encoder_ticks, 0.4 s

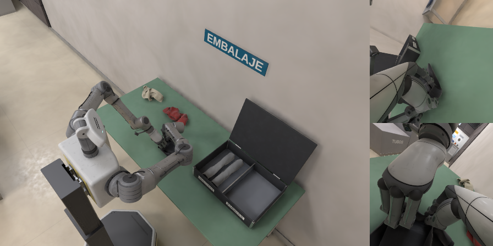R joints 74 12 -88 66 99 -36 -32, 635 159 34, 0 0 -100, 1 100 0, 0, tips 16 39 135, 25 53 135, 7 58 137, -11 51 132. L joints 69 57 -115 101 -13 -2 54, 568 149 29, 34 0 -94, 1 100 0, 24, tips 15 -30 134, 24 -71 135, 6 -71 135, -11 -71 131. Torso joints 794. Base. Camera -154 -811 1603, 47 47 -75, 72 -69 2
2890,2186,1043,2797,3179,1637,1685,0,16,39,135,25,53,135,7,58,137,-11,51,132,2833,2692,743,3197,1901,2026,2658,24,15,-30,134,24,-71,135,6,-71,135,-11,-71,131,794,0,0,2048

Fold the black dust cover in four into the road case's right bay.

2890,2186,1043,2798,3178,1638,1685,0,18,55,130,22,44,132,6,50,133,-11,51,132,2831,2694,744,3197,1901,2028,2657,13,17,-36,134,25,-63,135,6,-64,135,-11,-64,131,794,0,0,2048
